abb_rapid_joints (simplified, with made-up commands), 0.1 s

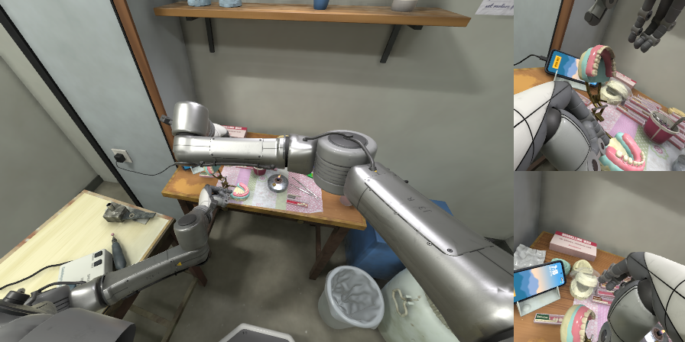R joints 85 -2 -76 76 41 -90 114, 627 275 183, 6 20 -98, 96 -26 0, 104, tips 9 -10 133, 25 112 135, 6 109 135, -12 104 133. L joints 3 41 -45 116 -34 -54 145, 573 210 39, 66 -55 -51, -66 -75 -4, 0, tips 22 -47 87, 19 -51 134, 7 -47 81, -10 -44 71. Torso joints 677. Camera 134 19 627, 69 13 -71, 19 -98 0
T_ROB_R: MoveAbsJ [85.0,-2.2,-76.3,76.0,41.5,-89.5,114.3], v10, fine, tool0;
T_ROB_R: g_MoveTo 103.7;
T_ROB_R: Set_thumb [8.8,-10.0,132.8];
T_ROB_R: Set_index [24.9,112.3,134.6];
T_ROB_R: Set_middle [6.4,109.3,135.2];
T_ROB_R: Set_ring [-11.9,103.9,132.6];
T_ROB_L: MoveAbsJ [3.4,41.0,-44.9,115.7,-34.0,-54.0,144.8], v10, fine, tool0;
T_ROB_L: g_MoveTo 0.0;
T_ROB_L: Set_thumb [22.5,-47.5,86.7];
T_ROB_L: Set_index [19.1,-51.1,134.4];
T_ROB_L: Set_middle [6.7,-47.3,80.5];
T_ROB_L: Set_ring [-10.5,-43.5,71.2];
Set_torso [676.7];

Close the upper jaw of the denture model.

T_ROB_R: Set_thumb [8.8,-10.2,132.7];
T_ROB_R: Set_index [25.0,112.5,134.6];
T_ROB_R: Set_middle [6.6,112.9,135.3];
T_ROB_R: Set_ring [-11.3,113.0,130.9];
T_ROB_L: Set_thumb [22.6,-47.6,86.6];
T_ROB_L: Set_index [18.5,-51.1,134.6];
T_ROB_L: Set_middle [7.1,-47.3,80.2];
T_ROB_L: Set_ring [-10.3,-42.8,71.6];
